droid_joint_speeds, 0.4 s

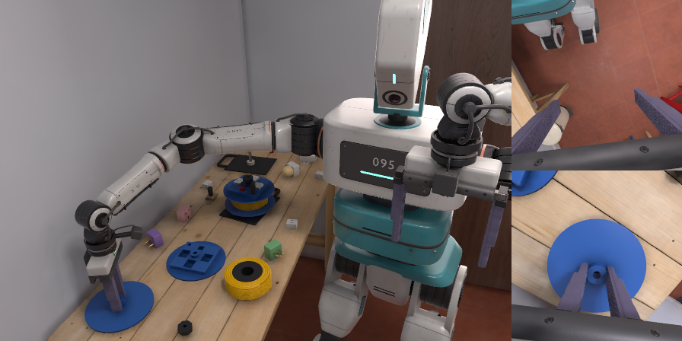R joints 93 57 -110 55 -79 77 -130, 526 -530 22, 0 0 -100, 80 60 0, 31. L joints 141 40 -103 110 133 -97 68, 338 158 325, 0 0 -100, 0 100 0, 128. Torso joints 318. Base. Camera 974 238 794, -72 -51 -47, -54 84 -7

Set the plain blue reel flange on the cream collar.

[0.38, 0.05, 0.04, 0.07, -0.06, 0.40, 0.04, 1.00, 0.00, 0.00, 0.00, 0.00, 0.00, 0.00, 0.00, 0.00, 0.000, 0.000, 0.000, 0.000]
